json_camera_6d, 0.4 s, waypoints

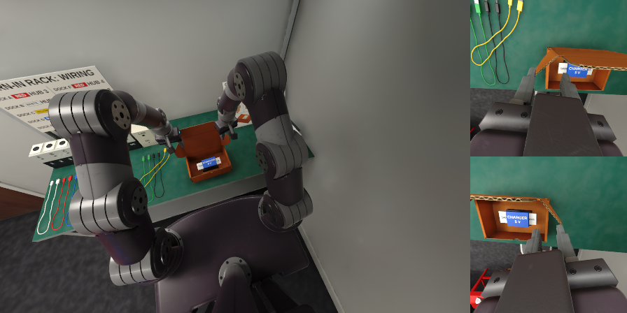R -49 -109 788, -9 37 92, 84 -48 27, 30. L -282 -54 755, -1 35 94, 98 -20 8, 46. Base. Camera 1654, 0 -50 -86
{"right": {"position": [-0.049, -0.109, 0.788], "rotation": [-0.542, -0.796, 0.269, 0.835, -0.477, 0.273], "gripper": 0.030}, "left": {"position": [-0.282, -0.054, 0.755], "rotation": [-0.215, -0.916, 0.338, 0.977, -0.199, 0.083], "gripper": 0.046}, "base": [0.000, 0.000, 0.000]}

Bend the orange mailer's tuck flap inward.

{"right": {"position": [-0.042, -0.139, 0.779], "rotation": [-0.951, -0.307, 0.041, 0.301, -0.886, 0.353], "gripper": 0.035}, "left": {"position": [-0.350, -0.091, 0.773], "rotation": [-0.588, -0.738, 0.332, 0.798, -0.597, 0.087], "gripper": 0.057}, "base": [0.000, 0.000, 0.000]}
